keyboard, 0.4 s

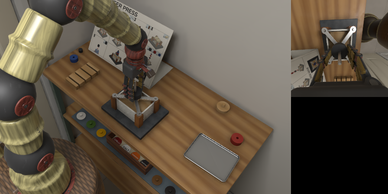R -14 940 783, 0 100 0, -66 0 -75, 56. Base. Camera 1081, 2 78 62, 100 -3 0

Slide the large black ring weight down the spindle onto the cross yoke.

> f1 z12
